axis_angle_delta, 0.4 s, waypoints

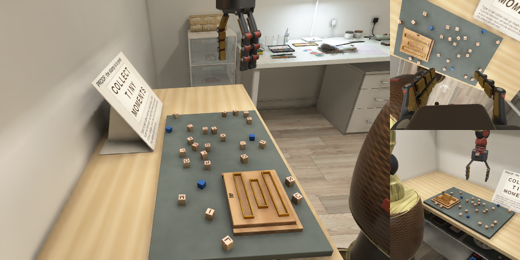R 368 -407 288, -1 1 -100, 10 -100 -1, 104. Camera 703 157 472, -30 -80 -53, -93 38 -5

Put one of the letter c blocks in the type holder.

position: 1.9 -6.8 -4.7; rotation: -0.03 -0.04 1.00 6.8; gripper: 4.6
